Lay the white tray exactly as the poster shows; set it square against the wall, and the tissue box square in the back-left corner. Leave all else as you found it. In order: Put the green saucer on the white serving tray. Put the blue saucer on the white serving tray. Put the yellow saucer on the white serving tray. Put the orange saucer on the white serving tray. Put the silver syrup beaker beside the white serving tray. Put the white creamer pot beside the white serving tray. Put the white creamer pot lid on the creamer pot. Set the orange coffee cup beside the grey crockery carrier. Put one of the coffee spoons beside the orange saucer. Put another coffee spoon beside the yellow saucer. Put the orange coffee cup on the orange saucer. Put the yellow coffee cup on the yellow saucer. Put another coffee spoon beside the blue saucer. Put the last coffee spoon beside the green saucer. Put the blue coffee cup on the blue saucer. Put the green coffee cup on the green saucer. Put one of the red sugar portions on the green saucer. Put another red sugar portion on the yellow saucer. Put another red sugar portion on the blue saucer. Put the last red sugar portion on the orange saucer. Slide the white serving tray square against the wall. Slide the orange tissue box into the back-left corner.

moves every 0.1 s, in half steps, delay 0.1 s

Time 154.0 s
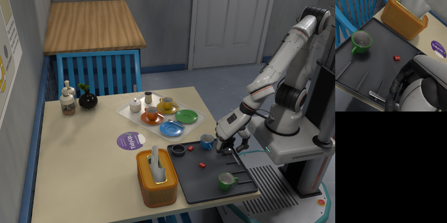C533 R576708500526596505405527481003t524548654i525584656m509562604r486557593l470556584e652593578

Rm500500501
R500500500
R500504500
R500518500
R502532502
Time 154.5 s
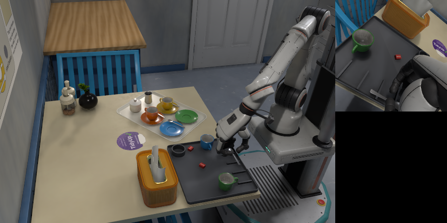C533 R576709500526596505405527482003t524549655i526585657m509562605r486557594l470555585e652593577

R502530502
R500520500
R494508501
R490504501498502504500
R486502500497502510500t500499501
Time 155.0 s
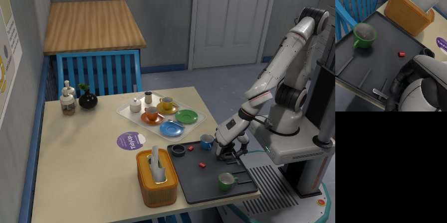C533 R575715500526596505405527482002t524550654i526585657m509562605r486557594l470555585e650593575

R484500498496500519500
R484500498495500527500
R488500499495500529500
R494502499496500519500
hold
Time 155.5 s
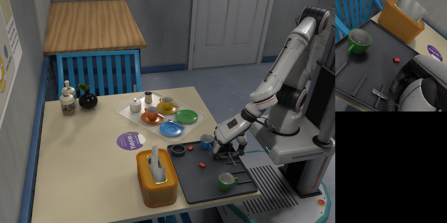C533 R571715500509600502402509481003t524548655i526584657m509562605r486557594l470555585e652593578

hold
R500500502500500502500
hold
hold
Rt500504500i500496500
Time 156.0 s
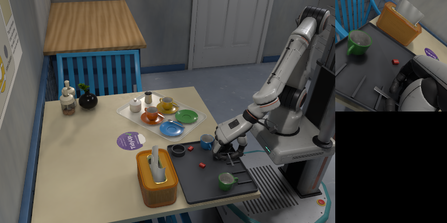C533 R570715499505600501402506481003t524549655i526584657m509562605r486557594l470555585e652593578

Rt500505500i500495500
Rt500505500i500495500
Rt500504500i501495500
Rt500503500i501494500
Rt500499500i500498500
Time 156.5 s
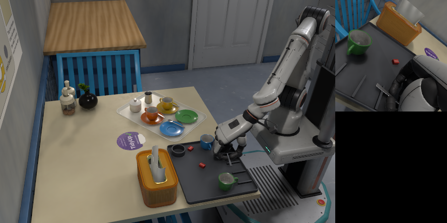C533 R570715499505600501402505481000t524554655i526579657m509562605r486557594l470555585e652593578

Rt500501498i500498498m500500499r500500499l500500499
Rt501504498i501497497m500500496r500500496l500501497
Rt501506497i501495497m500499495l501500496
Rm500500495r500500496l501501496
R500494502t501504498m500500495r500500496l501501496
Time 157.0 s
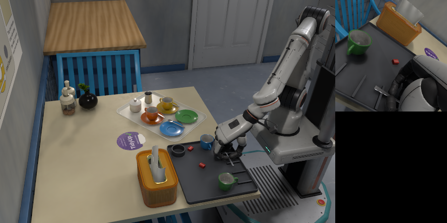C533 R570715499505600501402505481000t524555654i527577656m509562602r486557591l470556582e652593578

R498478504i500497499m500500496r500501496
R497460510500498500500t500502500i500498500m500500496r500501496l500501497
R487446530500492500500m500501497r500501497
R477444551500488498500
R469458568500484498500
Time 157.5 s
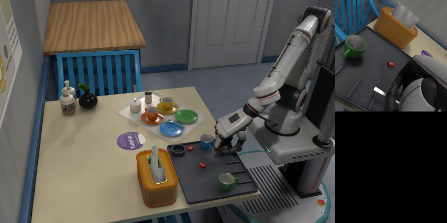C533 R568706504505600501403505477000t524556654i527575656m509562595r486558584l470558576e659594585

R464474576502482498500m500500501r499501500
R463486581502482500500
R464494576502482500500t501504499
R468500576502482500500
R466500574502482500500
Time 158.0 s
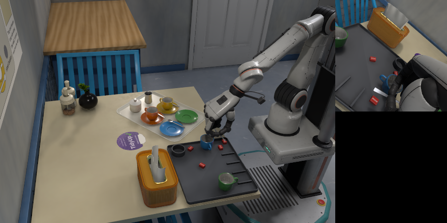C533 R559701523507600502408507462000t524556655i526575656m509562595r486558584l469558576e668596584

R466500576502482500500i501497499
R464500578504480500500
R463500581504480500500
R461502583504480500500
R460504591504478500500t501505497
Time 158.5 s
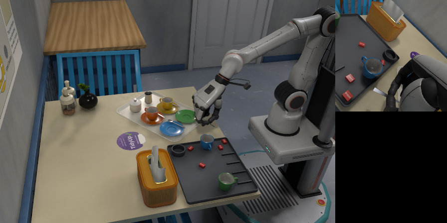C533 R550701544507600504416508446000t525556655i527575657m509563595r486558584l469558576e663594576

R458506595504476500500i500496498m500500499r500501499
R456510597502476500500t501506496m500500497r500501498l500500499
R458516593502478500500t501507496m500501496r500501497l500501498
R461522585504480500500
R469528568504482500500m500501497r500501497l500501498
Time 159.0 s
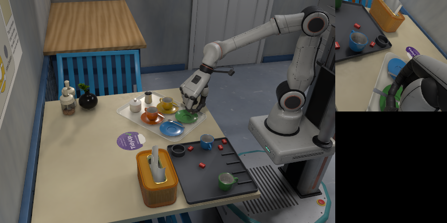C533 R538704569507600506429509430000t525556655i527575656m509563592r486559582l469559575e644593576

R482532540504490500500
R492530519504496500500
hold
R500502500
R502498498500500500500
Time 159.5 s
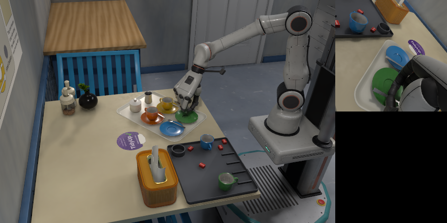C533 R535710577507599508434510426000t525556655i527575656m509564589r486560580l468559573e637594578

Rr500501499l501500499
hold
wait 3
R502500498
hold
R502498500
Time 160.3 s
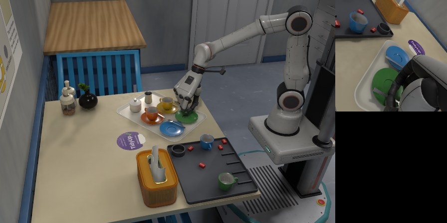C533 R535711577507599508434510426000t525556655i527575656m509564589r486561579l469559572e637594578

hold
hold
R502506500
R502516500
R500518500500498500500
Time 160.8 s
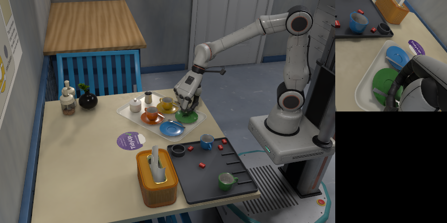C533 R535711577507599508434510426000t525556655i527575656m509564589r486561579l469559572e636594578

R500512500
R500506500
Rt500503499m500500501r499500501l501500501
Rt500502499m500499503r499499503l501499502
Rm500499504r500499504l501499503
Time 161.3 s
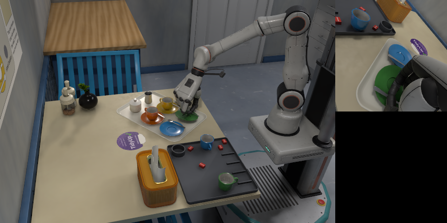C533 R535714577507599508435510425000t525558654i527574656m509564590r486560580l469559573e635594579

hold
Rm500500502r500500502l501499502
Rt500500499i500500499m500500503r500499502l501499502
Rt500495500i500505500m499501505r500498506l501498504
Rt500492501i499510500m499501506r500498507l501497505
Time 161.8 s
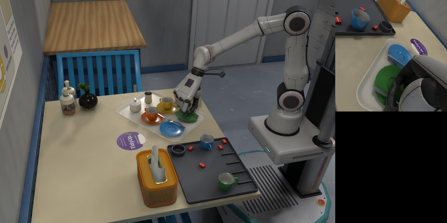C533 R535714577507599508435510425000t525557653i527575656m510563595r486559585l470557577e635594579

Rt500492502i499509501m499501506r500500505l501497504
Rt500495501m500500503r500500503l500500502
Rm500500503r500500503l500500502
Rt500498500
R502498502m500499502l500500502
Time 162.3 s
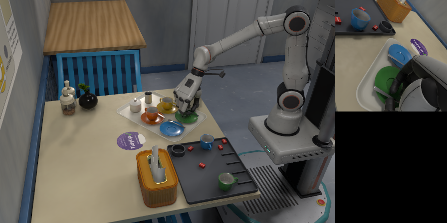C533 R535714577507599508435510425004t525549654i526585657m509563602r486557593l470555583e635594579

R502480502m500499502l500501502
R502458500
R500462500m500499502
R500484500t500501500
R502498500
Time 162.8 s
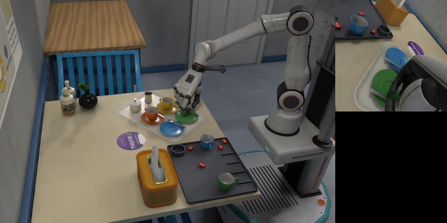C533 R535708577507599508435510425004t525548654i526585657m509562605r486557594l469555585e638594578

hold
Rt500498500i500501499
R503480492t500492500i499507499
R506458481t499487501i498512500
R511448455498502502500t498484504i497516504
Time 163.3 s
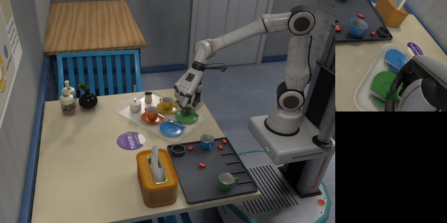C533 R535703575507599508435510425015t524541655i525592656m509562606r486557594l469555585e641593577

R518456428496504504500t495485513i497516514
R524470407496504504500t497489514i498508512
R525482399496502502500t496495509i499503507
R525490399494502503500t499499503i500502503
R525494397492504505500t499499501
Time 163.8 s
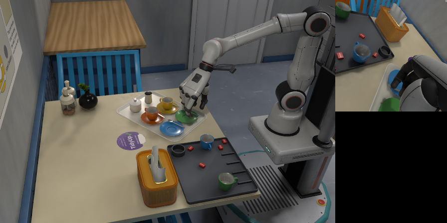C533 R541696551504600505432507427038t519525670i521608671m509562606r486557594l469555585e654593575

R527498396t501500500
R525498397494502503500t502500500
R525500399492504505500t502499500
R524500405
R520500423494502503500
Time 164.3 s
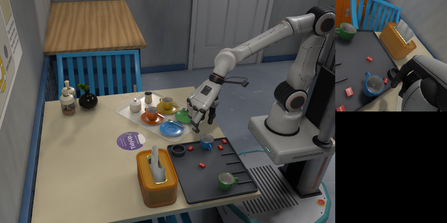C533 R547696523501600502430502429040t521524670i522610672m509562606r486557594l469555585e658594578

R512498444494502503500
R507498471
R503498492
hold
R500500502
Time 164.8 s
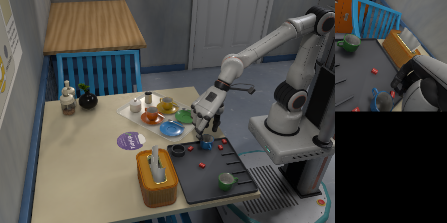C533 R549696515500600500429500430040t521524670i522610672m509562606r486557594l469555585e658594579

hold
hold
hold
R498500502
hold
hold
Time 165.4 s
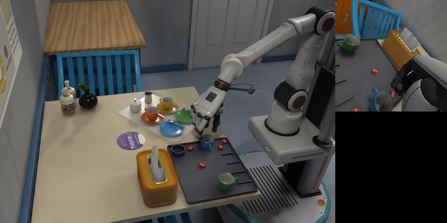C533 R549696516500600500429500430040t521524670i522610672m509562606r486557594l469555585e658593578

hold
R500516502
R500532502
R500544502
R500544502
R500536502
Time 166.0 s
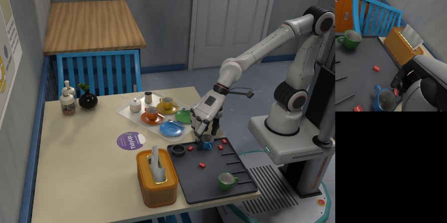C533 R549703516500600500429500430040t521524670i522610672m509562606r486557594l469555585e654593577

R500524502
R500510502
hold
hold
hold
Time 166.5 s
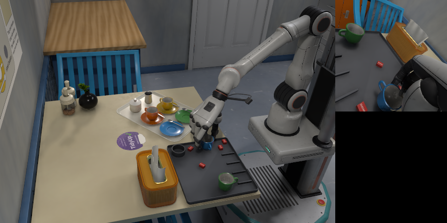C533 R548708516500600500429500430040t521524670i522610672m509562606r486557594l469555585e653593576

R502500500t500501497i500497495
Rt500505491i500495491
Rt501505491i501496491
R500498502500498500500t501504491i501496491
Rt501504492i501497493
Rt500507500i501493500m500500498r500500498l501500498
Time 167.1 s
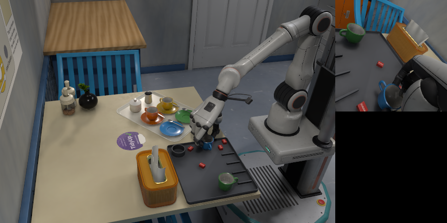C533 R549708516500600500430500429031t522530657i523603658m509562606r486557594l469555585e653593576

Rt501514501i502486500m500499495r500500496l501501496
Rt501518500i502482498r500500496
R500496502500502500500t502519496i503482495m500500495r500500496l501501496
R496482502500508500500t502520492i503482492m500500495r500500496l501501496
R493466507500516500500m500500495r500500496
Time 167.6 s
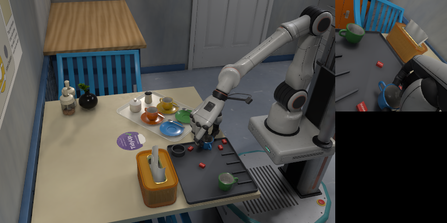C533 R548707516500600500428500431028t522532661i523601661m509561598r486557587l470557579e653593577

R487466511500526500500m500500496r500501496l500501497
R484478516500534500500t502519494m500500496r499501496l500501497
R482484516500536500500i503483494m500500496r499501496l500501497
R482486516500538502500t502518495m500501496r499501497l500501497
R482490516502538502500
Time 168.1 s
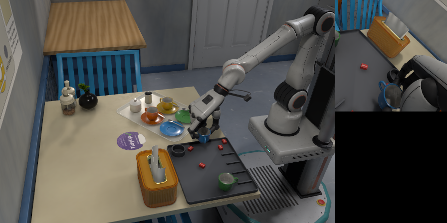C533 R544700520500600499410500456028t522531659i523601660m509561591r486558581l469559574e657593579

R482494516502538500500t502517495i502484494m500502498r500502498l500501498
R478494517502542500500i502485495m500502498
R478494517502544502500t502516496r500502499
R476494519500546502500i502486495
R472494523500552502500
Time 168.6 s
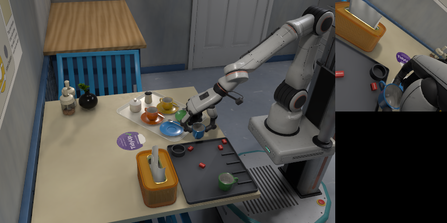C533 R538699524500600499400500494030t522531659i523601660m509564589r486561580l469560572e654593578

R471496525502556500500
R470498523502556500500
R470500523502558500500
R472500523502558500500
R472500523502558500500
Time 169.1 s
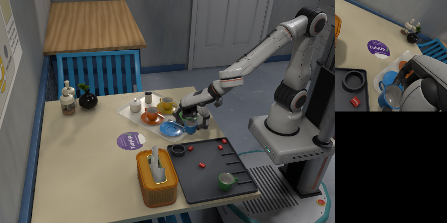C533 R530698530500600499411500546030t522531659i523601660m509564589r486561580l469560572e643593571

R472500523502556500500
R470502523502556500500
R471502525502558500500
R473502525502558498500
R474502523502556498500
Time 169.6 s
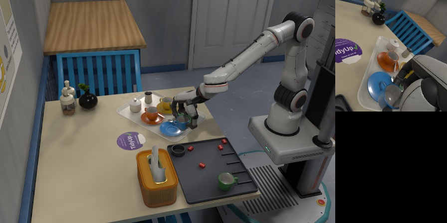C533 R522698537499600500447500585030t522531659i523601660m509564589r486561580l469560572e628597562

R472504523500556498500
R473504525500558498500
R473506525500556498500
R472506523500554500500
R478510521500546500500
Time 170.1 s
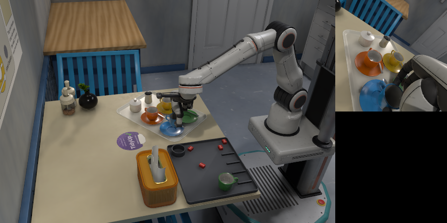C533 R514699543499600500498500600030t522531659i523601660m509564589r486561580l469560572e610605555

R485514514500530498500
R493514509500516500500
R498506504500506500500
hold
hold
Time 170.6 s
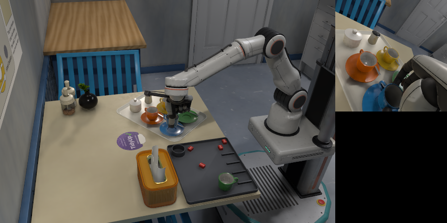C533 R512702545500600500513500599030t522531659i523601660m509564589r486561580l469560572e603609554

hold
hold
R502496500
hold
R502496502
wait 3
R500510502500506500500
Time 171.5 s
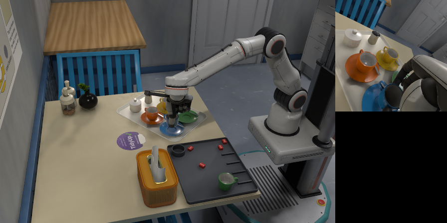C533 R512702545500600500513500599030t522531659i523601660m509564589r486561580l469560572e604609554

R500522502500512500500
R500526502
R502520502
R502510502
hold
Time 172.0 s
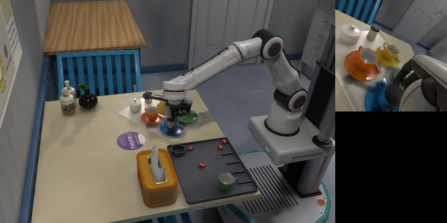C533 R512707545500600500518500598030t522531659i523601660m509564589r486561580l469560572e601611553

Rt503515496i502487496
hold
Rt501512497i501490497
Rt499504499i500497499
Rt499500501i500500501
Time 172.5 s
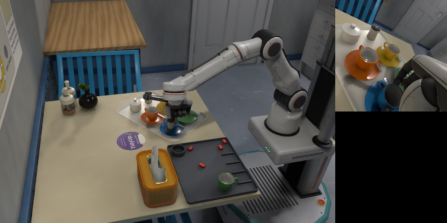C533 R512707545500600500518500598030t523531659i523601660m509564589r486561580l469560572e601611553

Rt498499502i499501503
Rt498499503i499501504
Rt499498506i499501506
Rt499495510i500501508m500499503r500499502l500499502
Rt500497507i500504507m500499508r500496505
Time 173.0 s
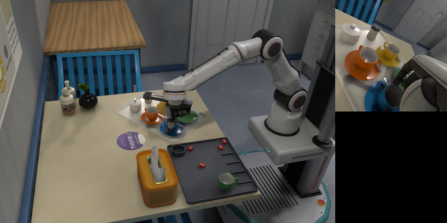C533 R512707545500600500518500598034t521528663i522604665m509564589r486561580l469560572e601611553

Ri500504504m500499508r500497509l501497507
Rt501499500i500503501m500500509r500500506l502496506
R502494502t501499500m500500508r500500504l501498507
R502472502m500499507r500499504l501500505
R504446498t500499500i500501500r500499504
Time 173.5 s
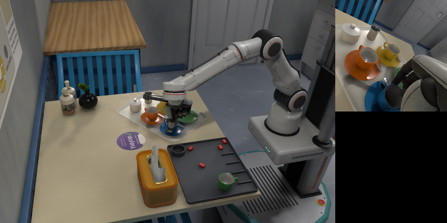C533 R512707545500600500518500598040t521525671i522609672m509562601r486558588l470555580e601611553

R512434483500498500500l500500502
R522440465500496500500r500500502
R536454442500492500500
R548470422500490500500
R553484412502490500500
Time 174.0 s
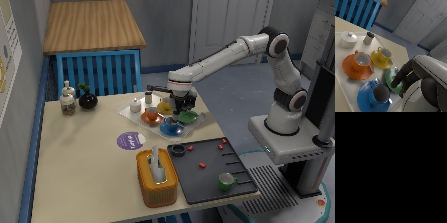C533 R518692535499600500514500599040t521524671i522610672m509561605r486557593l469555584e608607551

R553494412500490498500
R555500411500490498500
R555500413498490498500
R555500411498488498500
R555500411498488498500
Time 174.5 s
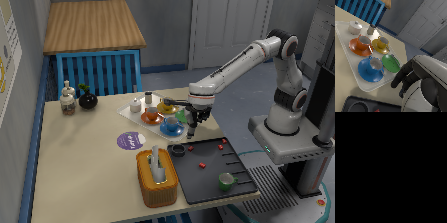C533 R532691510500600501504499600040t521524671i522610672m509561605r486557593l469555584e614607543

R553500414498490500500
R553498414498490500500
R553500412498488498500
R553500412498488498500
R553502414498490498500
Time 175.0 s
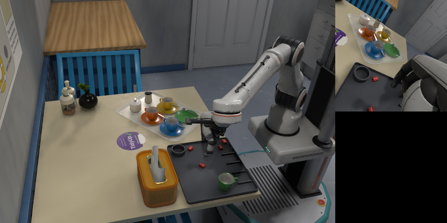C533 R545691488499600501495499600040t521524671i522610672m509561605r486557593l469555584e617610534

R553504414498490500500
R551510416498488500500
R548512422498490498500
R536516442498492498500
R520518466
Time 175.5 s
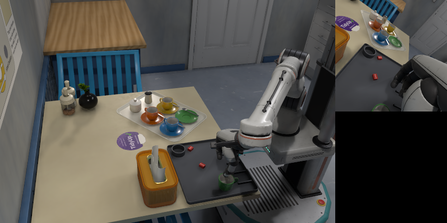C533 R560694463500600502485498599040t521524671i522610672m509561605r486557593l469555584e620619520

R508510485
R502502498
hold
hold
hold
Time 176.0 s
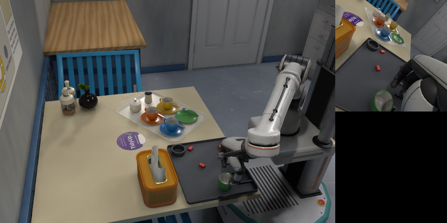C533 R562696460500600501483499599040t521524671i522610672m509561605r486557593l469555584e620619519

R498514502498498500500
R496532502
R498542502
R500542502498500500500
R500532502
